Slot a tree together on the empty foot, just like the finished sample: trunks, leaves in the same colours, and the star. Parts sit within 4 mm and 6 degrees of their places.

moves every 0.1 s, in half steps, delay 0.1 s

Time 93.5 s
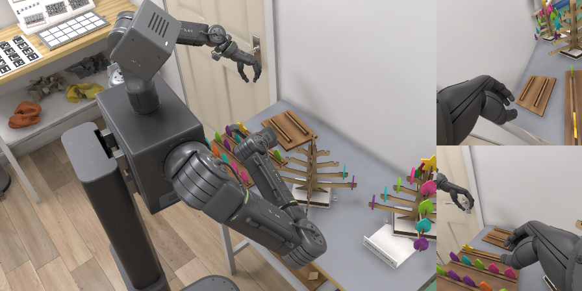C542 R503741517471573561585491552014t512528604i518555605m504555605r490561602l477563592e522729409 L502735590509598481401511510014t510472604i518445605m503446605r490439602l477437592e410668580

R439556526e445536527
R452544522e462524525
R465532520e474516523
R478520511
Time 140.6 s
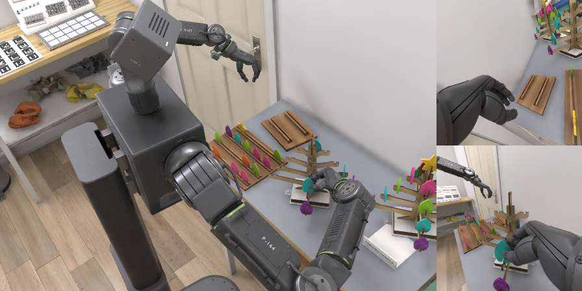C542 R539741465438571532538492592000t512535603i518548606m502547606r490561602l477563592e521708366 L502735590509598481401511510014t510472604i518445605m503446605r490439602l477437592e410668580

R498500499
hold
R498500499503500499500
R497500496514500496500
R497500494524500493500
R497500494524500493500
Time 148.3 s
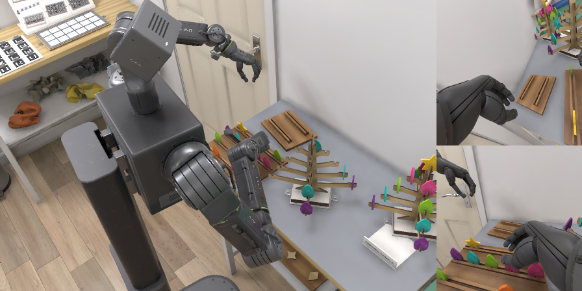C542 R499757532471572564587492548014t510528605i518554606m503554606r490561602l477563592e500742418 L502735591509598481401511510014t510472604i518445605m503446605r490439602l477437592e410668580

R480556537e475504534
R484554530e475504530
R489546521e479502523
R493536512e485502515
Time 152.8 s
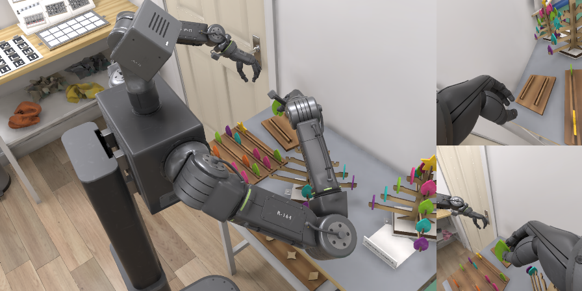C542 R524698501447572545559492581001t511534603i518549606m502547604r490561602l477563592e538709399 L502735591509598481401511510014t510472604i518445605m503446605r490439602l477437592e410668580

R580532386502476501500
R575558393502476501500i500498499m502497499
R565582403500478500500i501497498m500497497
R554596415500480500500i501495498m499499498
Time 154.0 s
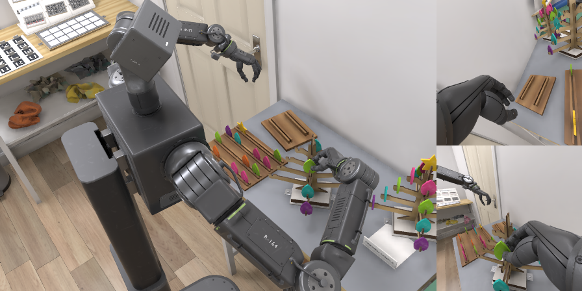C542 R541730472438571532538491592001t511534603i518547605m504548606r490561602l477563592e524711372 L502735590509598481401511510014t510472604i518445605m503446605r490439602l477437592e410668580

hold
hold
hold
R499500497493502501500
R499500497488504501500
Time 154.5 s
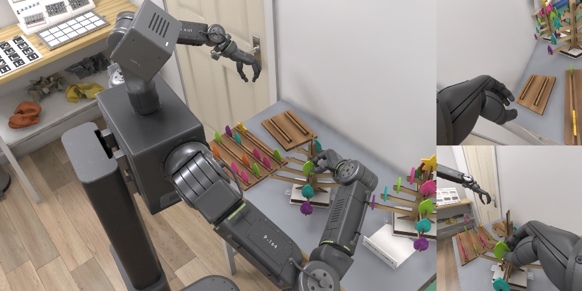C542 R541730472438571532538492592001t511534603i518547605m504548606r490561602l477563592e524712372 L502735590509598481401511510014t510472604i518445605m503446605r490439602l477437592e410668580

R499504497488504501500
R496510498
R496516498
R498520499498500499500
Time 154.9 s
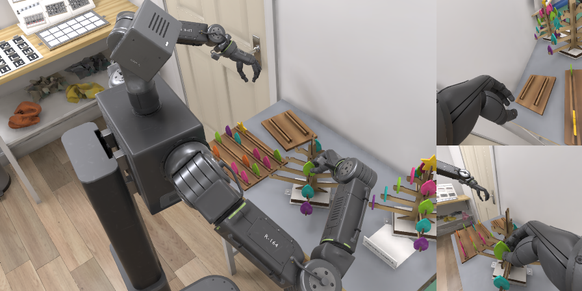C542 R541731472438573529540497592001t511534603i518547605m504548606r490561602l477563592e525711372 L502735590509598481401511510014t510472604i518445605m503446605r490439602l477437592e410668580

R499520497
R499520497
R499518497
R499516497
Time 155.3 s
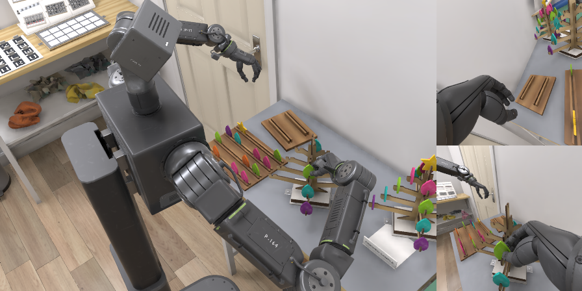C542 R541734472438573529540497592001t511534603i518547605m504548606r490561602l477563592e524712373 L502735590509598481401511510014t510472604i518445605m503446605r490439602l477437592e410668580

hold
hold
hold
hold
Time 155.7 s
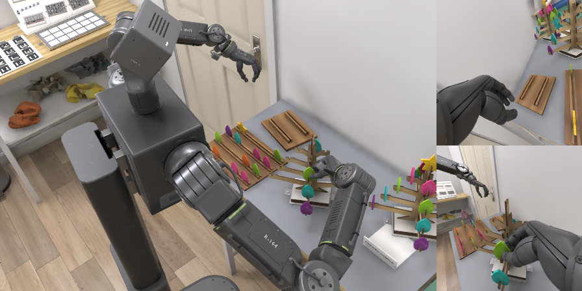C542 R541737472438573529540497592001t511534603i518547605m504548606r490561602l477563592e524712373 L502735590509598481401511510014t510472604i518445605m503446605r490439602l477437592e410668580

Rt499491501i500506500m500506500
Rt499486501m500507499
Rt499482501i499506500
Rt500496501i500507500m500504500
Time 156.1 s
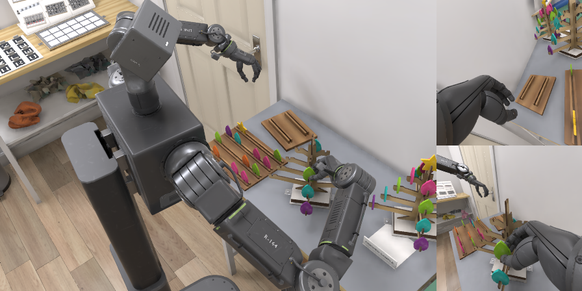C542 R541737472438573529540498592015t510525604i518551605m504553605r490561602l477563592e523712373 L502735590509598481401511510014t510472604i518445605m503446605r490439602l477437592e410668580

Rt500504500i500503500m500501500
Rt501508499
Rt500506499m500499500
hold
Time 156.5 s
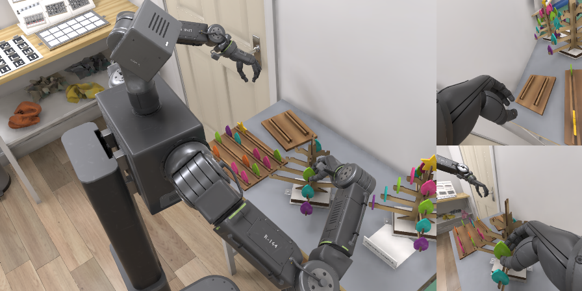C542 R541737472438573529540498592017t510525604i518555605m504555605r490561602l477563592e524712373 L502735590509598481401511510014t510472604i518445605m503446605r490439602l477437592e410668580

Rt500502500
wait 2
R507486495
R520470492
R534446491500502500500
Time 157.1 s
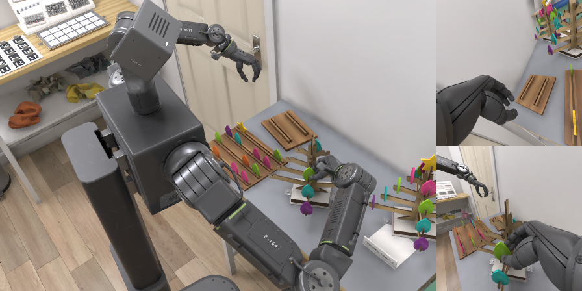C542 R542736472438573529540498592014t510528604i518555605m504554605r490561602l477563592e524712373 L502735590509598481401511510014t510472604i518445605m503446605r490439602l477437592e410668580

R542426497502504501500
R541408517502508501500
R530396541504514502500
R511396569504518500500
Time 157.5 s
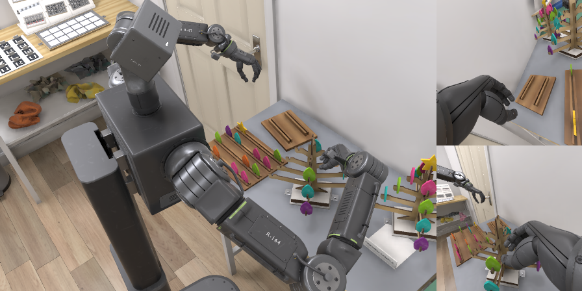C542 R548724473439573531542497591014t510528604i518555605m504554605r490561602l477563592e527709374 L502735590508598481401511510014t510472604i518445605m503446605r490439602l477437592e410668580

R493404589504520500500
R474416604506522501500
R462430611505524503500
R444448611507526504500
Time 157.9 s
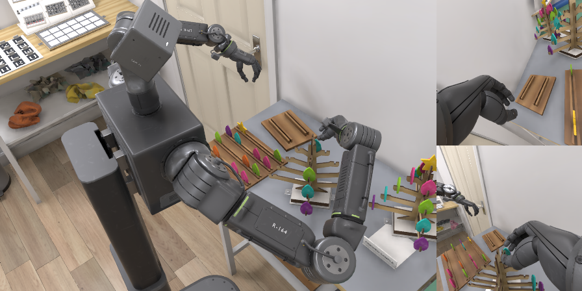C542 R547710487442572538552496586014t510528604i518555605m504554605r490561602l477563592e534707384 L502735590508598481401511510014t510472604i518445605m503446605r490439602l477437592e410668580

R426470606505528503500
R407502591506528501500
R394528573508528502500
R385556546508528502500
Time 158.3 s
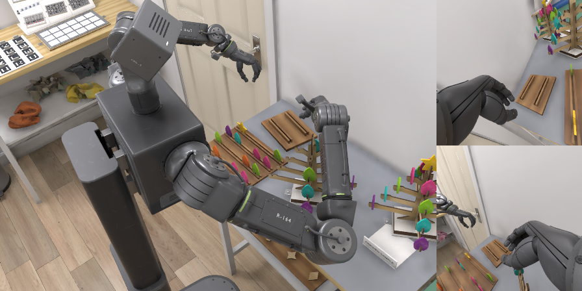C542 R536706504447570548564495577014t510528604i518555605m504554605r490561602l477563592e537709396 L502735591508598481401511510014t510472604i518445605m503446605r490439602l477437592e410668580

R385572525508528502500
R388586506508528502500
R393592493507528504500
R397596486507526504500
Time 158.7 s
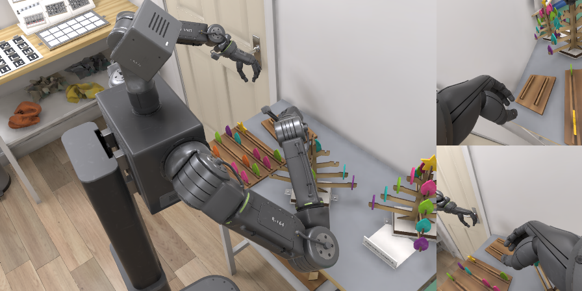C542 R519718509455568558575493566014t510528604i518555605m504554605r490561602l477563592e529721400 L502735591509598481401511510014t510472604i518445605m503446605r490439602l477437592e410668580

R398598482505524503500
R401600482505522503500
R406600482504520502500
R416596483504518500500
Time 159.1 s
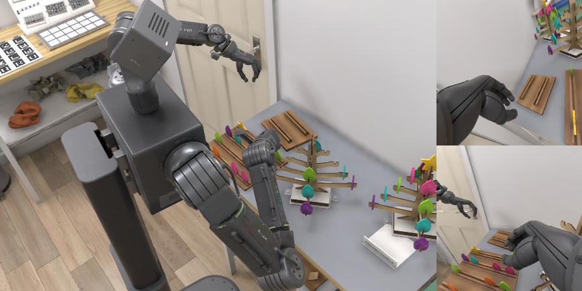C542 R503734507462565566583493555014t510528604i518555605m504554605r490561602l477563592e510735396 L502735591509598481401511510014t510472604i518445605m503446605r490439602l477437592e410668580

R427588484503514499500e392530468
R441578487502510501500e416518474
R454570489500506500500e439510479
R468558492
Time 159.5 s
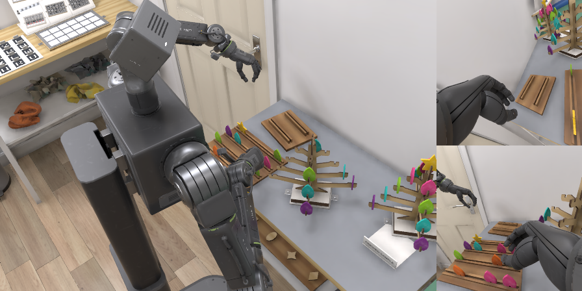C542 R492747505467564569587493549014t510528604i518555605m504554605r490561602l477563592e492741390 L502735591509598481401511510014t510472604i518445605m503446605r490439602l477437592e410668580

R479546493
R489530494
hold
hold
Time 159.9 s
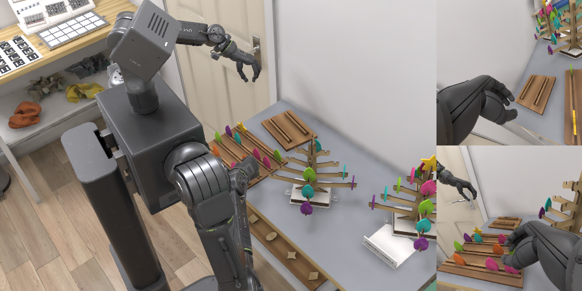C542 R489755505467564570587493548014t510528604i518555605m504554605r490561602l477563592e486742388 L502735591509598481401511510014t510472604i518445605m503446605r490439602l477437592e411668580

hold
hold
R494510511
R488522523
R480538537502500501500
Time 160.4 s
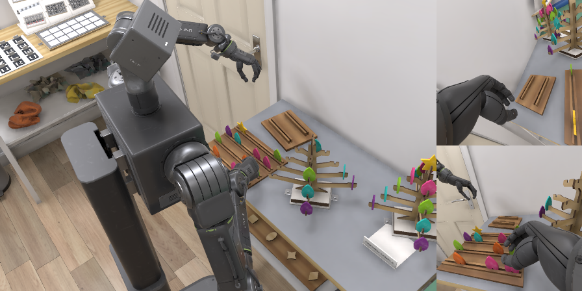C542 R489756505467564570587493548014t510528604i518555605m504554605r490561602l477563592e485742388 L502735591509598481401511510014t510472604i518445605m503446605r490439602l477437592e411668580

R477548544
R478552542
R480550534
R485544524
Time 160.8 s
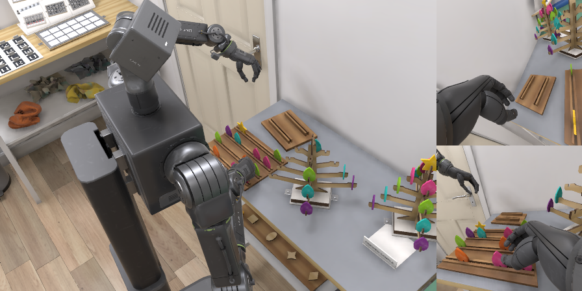C542 R485763513467563570587493548014t510528604i518555605m504554605r490561602l477563592e481744394 L502735591509598481401511510014t510472604i518445605m503446605r490439602l477437592e411668580

R490534515
R494522506
hold
hold
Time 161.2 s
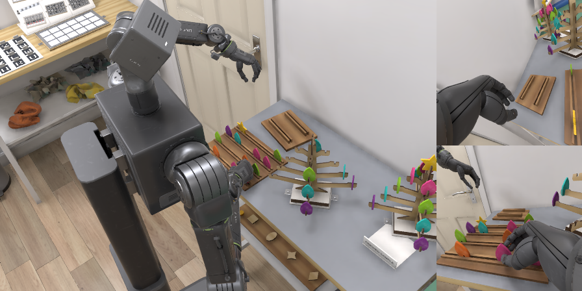C542 R484769515467563570587493548014t510528604i518555605m504554605r490561602l477563592e478745398 L502735591509598481401511510014t510472604i518445605m503446605r490439602l477437592e411668580

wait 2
Rt501507500i500494500m500493500
hold
Ri500494500m500494500
Ri499495500
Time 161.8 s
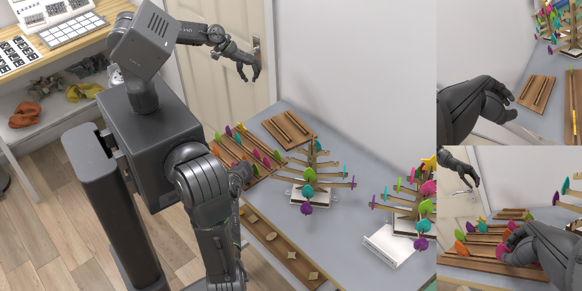C542 R484769515467563570587493548005t511532604i518551605m504549605r490561602l477563592e477745398 L502735591509598481401511510014t510472604i518445605m503446605r490439602l477437592e411668580

Rt500502499m500497499
Rt500503498m499496499
Rt501505498i500497500m499495499
Rt501507497i500497500m500495498
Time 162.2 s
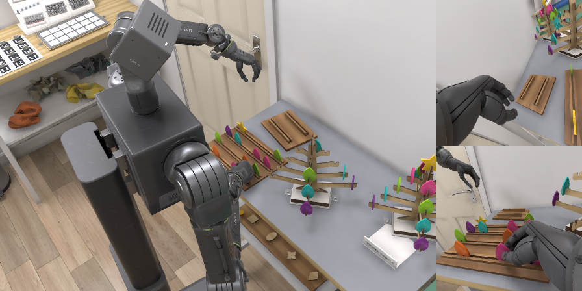C542 R484769515467563570587493548001t511533604i517547605m503547605r490561602l477563592e477745398 L502735591509598481401511510014t510472604i518445605m503446605r490439602l477437592e411668580

Rt502509497i500496500
Rt502512496
hold
hold
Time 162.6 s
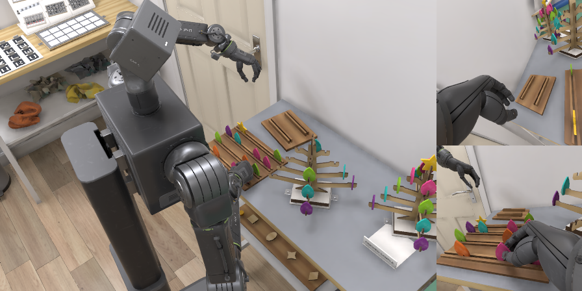C542 R484769515467563570587493548000t512534604i518547607m503547606r490561602l477563592e477745398 L502735591509598481401511510014t510472604i518445605m503446605r490439602l477437592e411668580

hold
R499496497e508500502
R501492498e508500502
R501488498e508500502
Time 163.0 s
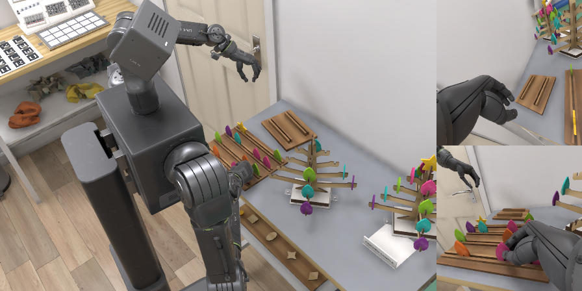C542 R484769515467563570588493548000t512535604i518548607m503547606r490561602l477563592e478745398 L502735591509598481401511510014t510472604i518445605m503446605r490439602l477437592e411668580

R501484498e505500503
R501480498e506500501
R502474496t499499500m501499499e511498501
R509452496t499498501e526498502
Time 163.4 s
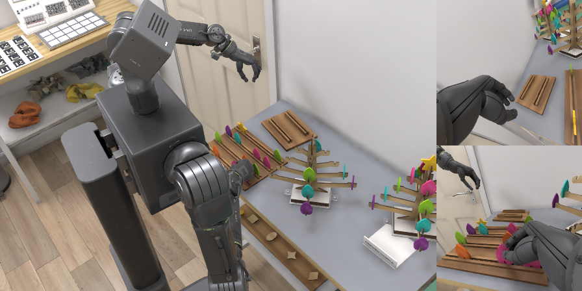C542 R484767515467564570587493548000t512536603i518548607m503547606r490561602l477563592e479745398 L502735591509598481401511510014t510472604i518445605m503446605r490439602l477437592e411668580

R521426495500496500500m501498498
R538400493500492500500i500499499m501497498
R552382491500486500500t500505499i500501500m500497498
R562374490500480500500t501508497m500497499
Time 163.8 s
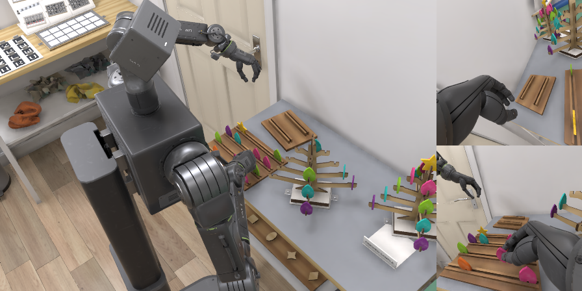C542 R488755515466564569587493550002t511532605i518546606m504546604r490561602l477563592e485745398 L502735591509598481401511510014t510472604i518445605m503446605r490439602l477437592e411668580

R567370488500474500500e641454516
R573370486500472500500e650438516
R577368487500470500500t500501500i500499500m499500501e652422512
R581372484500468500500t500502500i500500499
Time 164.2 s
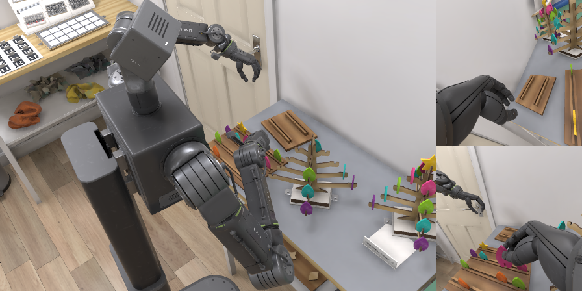C542 R499735514457564564579493560001t511534604i518548607m504547605r490561602l477563592e505739401 L502735591509598481401511510014t510472604i518445605m503446605r490439602l477437592e411668580

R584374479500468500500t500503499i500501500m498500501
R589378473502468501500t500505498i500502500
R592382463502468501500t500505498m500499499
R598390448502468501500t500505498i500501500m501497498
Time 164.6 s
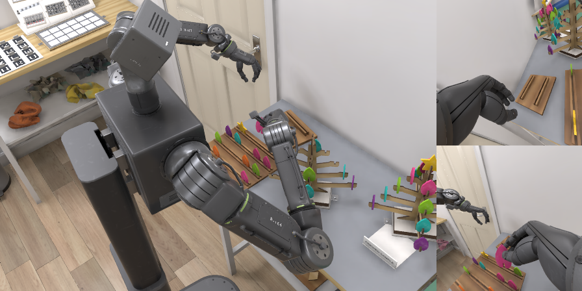C542 R512716510447564555568493573001t511535604i518551607m502548606r490561602l477563592e526724401 L502735591509598481401511510014t510472604i518445605m503446605r490439602l477437592e410668580

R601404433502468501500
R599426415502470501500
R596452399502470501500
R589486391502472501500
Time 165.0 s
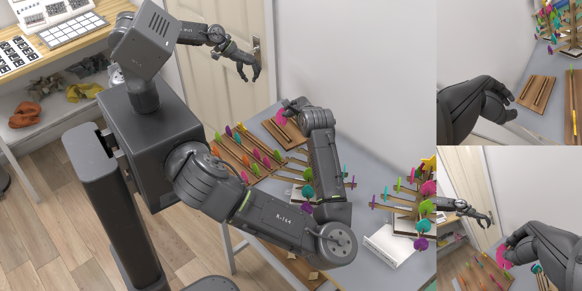C542 R527702500438564545554494584001t512536603i518552607m503548606r490561602l477563592e537708393 L502735591509598481401511510014t510472604i518445605m503446605r490439602l477437592e410668580

R581516394502474501500
R566548410502478501500
R549570429502484501500
R531580453500488500500
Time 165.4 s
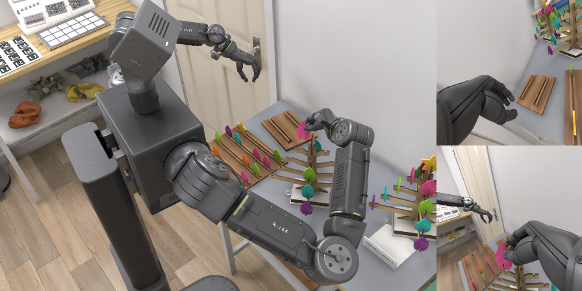C542 R539705484432564537542493590001t512536603i518552607m503548606r490561602l477563592e535704381 L502735590509598481401511510014t510472604i518445605m503446605r490439602l477437592e410668580

R518578471
R508564484
R502550492
R500530496
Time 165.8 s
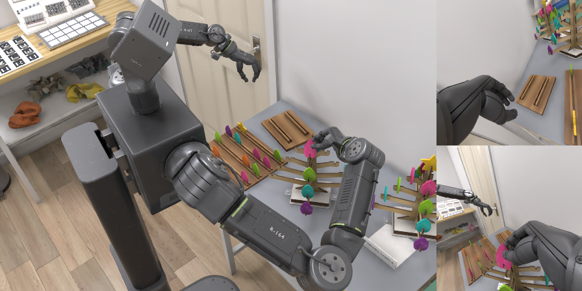C542 R543716479431563534538493592001t512536603i518552607m503548606r490561602l477563592e531707378 L502735590509598481401511510014t510472604i518445605m503446605r490439602l477437592e410668580

hold
hold
hold
R499500497
hold
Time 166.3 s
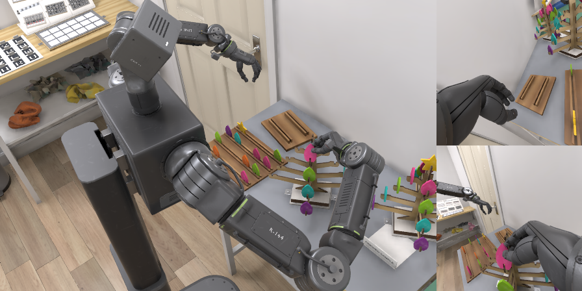C542 R543719479431564534538493592001t512536603i518552607m503548606r490561602l477563592e530709378 L502735590509598481401511510014t510472604i518445605m503446605r490439602l477437592e410668580

R499500497503500499500
R498498495513496498500
R498496495524494497500
R499494493531490496500
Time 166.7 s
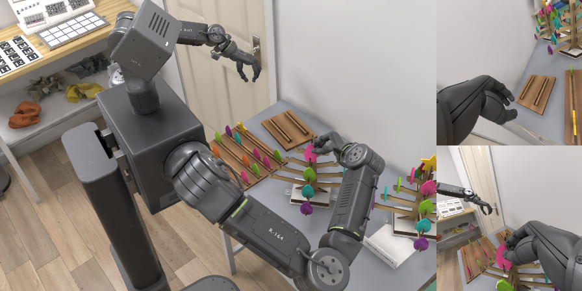C542 R543719479431563535537490592001t512536603i518552607m503548606r490561602l477563592e530709378 L502735591509598481401511510014t510472604i518445605m503446605r490439602l477437592e410668580

R499494493536490496500
R499494493539488496500
R499496493537490495500
R498496495527492496500
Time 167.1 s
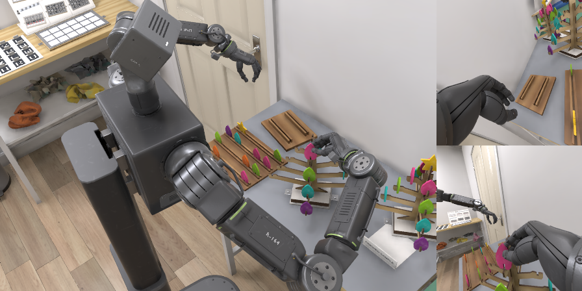C542 R543718478430557543532471590001t512536603i518552607m503548606r490561602l477563592e526714378 L502735590509598481401511510014t510472604i518445605m503446605r490439602l477437592e410668580

hold
hold
R499500497
R499504497
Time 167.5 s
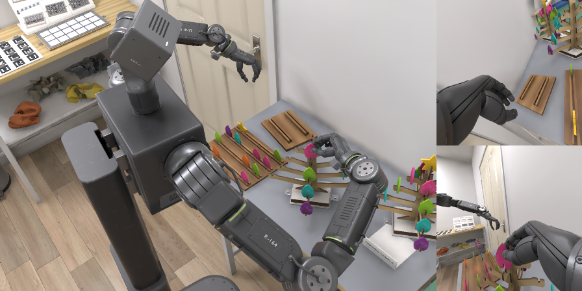C542 R543718478429554546529463588001t512536603i518552607m503548606r490561602l477563592e524717379 L502735590509598481401511510014t510472604i518445605m503446605r490439602l477437592e410668580

R498510499
R498516499
R498520499
R499522497
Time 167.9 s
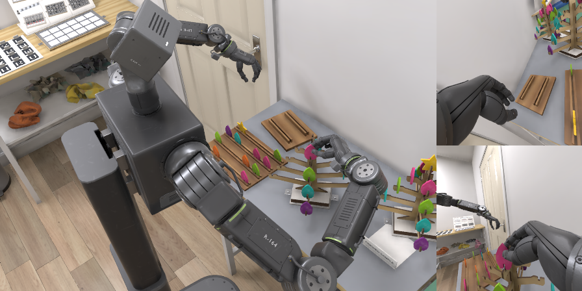C542 R543719478429554546529463588001t512536603i518552607m503548606r490561602l477563592e524718380 L502735590509598481401511510014t510472604i518445605m503446605r490439602l477437592e410668580

R499520497
R499518497
R496514498
hold
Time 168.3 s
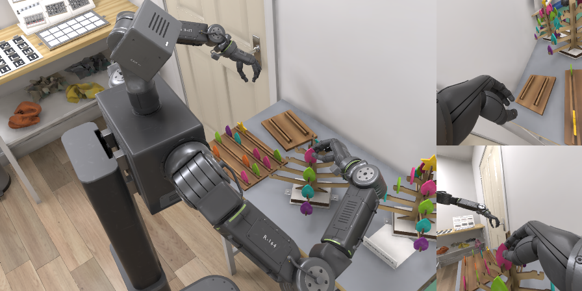C542 R543723478429554546529463588001t512536603i518552607m503547606r490561602l477563592e523719380 L502735590509598481401511510014t510472604i518445605m503446605r490439602l477437592e410668580

R498504499
hold
R499500497
hold
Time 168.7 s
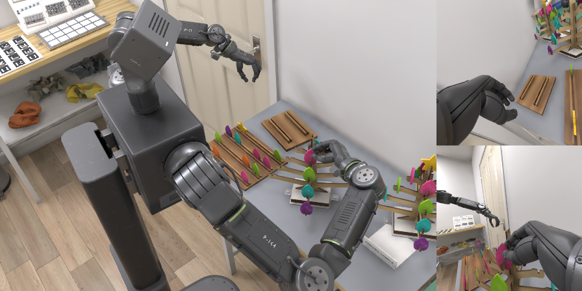C542 R543724478429554546529463588001t512536603i518552607m503547605r490561602l477563592e522719380 L502735590509598481401511510014t510472604i518445605m503446605r490439602l477437592e410668580

hold
Rt498487501i500506500m500507499
Rt499485501i499506500
Rt499485500i499506500
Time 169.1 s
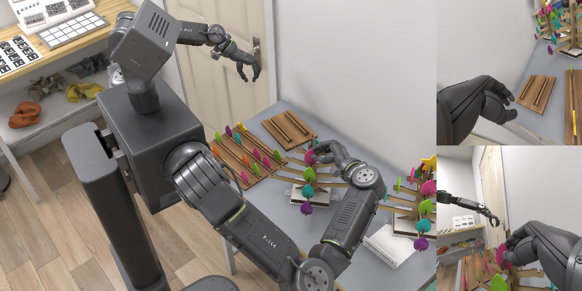C542 R543724478429554546529463588008t511531604i518555607m503550605r490561602l477563592e522719380 L502735590509598481401511510014t510472604i518445605m503446605r490439602l477437592e410668580

Rt500495500i500502499m500504500
Rt500503500i501499499m500501501
Rt500505501i501497499m501500501
Rt500505500i500497499
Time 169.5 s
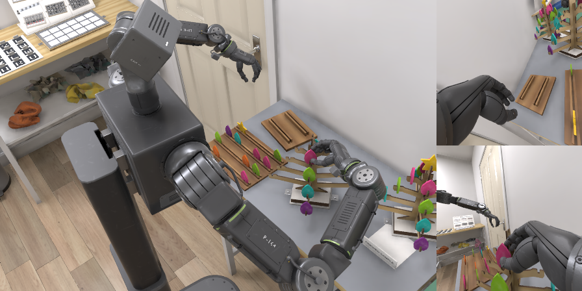C542 R543724478429554546529463588020t511524604i518557606m503555605r490561602l477563592e522719380 L502735590509598481401511510014t510472604i518445605m503446605r490439602l477437592e410668580

Rt500503500
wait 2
R511486492
R522470493
R519448510496504500500
